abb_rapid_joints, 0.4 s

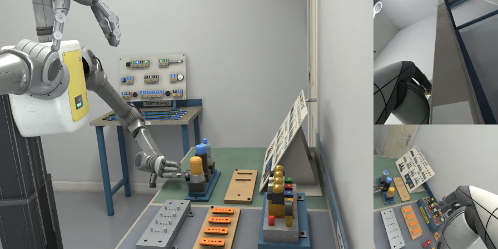R joints 156 134 -97 120 -65 107 -173, 259 -418 524, 0 0 -100, 94 34 0, 104, tips 9 -10 133, 25 112 135, 7 113 135, -11 113 131. L joints 20 42 -72 101 -118 -30 84, 454 0 40, 94 -31 -13, 26 91 -34, 17, tips 15 -29 133, 16 -77 134, 7 -48 67, -12 -47 60. Torso joints 810. Base. Camera 464 -1283 535, 0 97 -24, 100 -2 -8
T_ROB_R: MoveAbsJ [155.6,133.6,-97.4,120.1,-65.1,106.5,-172.6], vmax, fine, tool0;
T_ROB_R: g_MoveTo 103.7;
T_ROB_R: Set_thumb [8.8,-10.0,133.1];
T_ROB_R: Set_index [24.9,112.3,134.9];
T_ROB_R: Set_middle [6.5,112.7,135.3];
T_ROB_R: Set_ring [-11.4,113.1,131.3];
T_ROB_L: MoveAbsJ [20.3,42.0,-71.7,101.2,-117.8,-30.2,84.0], vmax, fine, tool0;
T_ROB_L: g_MoveTo 17.4;
T_ROB_L: Set_thumb [15.2,-29.2,132.6];
T_ROB_L: Set_index [16.1,-77.3,133.8];
T_ROB_L: Set_middle [7.2,-48.4,67.5];
T_ROB_L: Set_ring [-11.5,-46.7,59.9];
Set_torso [810.3];
Set_base [0.0,0.0,0.0];

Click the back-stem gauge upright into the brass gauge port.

T_ROB_R: MoveAbsJ [155.4,133.6,-97.9,119.8,-65.4,106.2,-173.0], vmax, fine, tool0;
T_ROB_R: Set_thumb [8.8,-9.9,133.1];
T_ROB_R: Set_index [24.9,112.2,134.9];
T_ROB_R: Set_ring [-11.4,113.1,131.4];
T_ROB_L: MoveAbsJ [21.8,41.1,-71.6,99.7,-117.7,-30.2,85.2], vmax, fine, tool0;
T_ROB_L: g_MoveTo 2.9;
T_ROB_L: Set_thumb [22.0,-77.3,108.0];
T_ROB_L: Set_index [26.2,-24.5,106.9];
T_ROB_L: Set_middle [7.2,-48.4,67.4];
T_ROB_L: Set_ring [-11.5,-46.7,59.8];
Set_base [0.1,0.0,0.0];
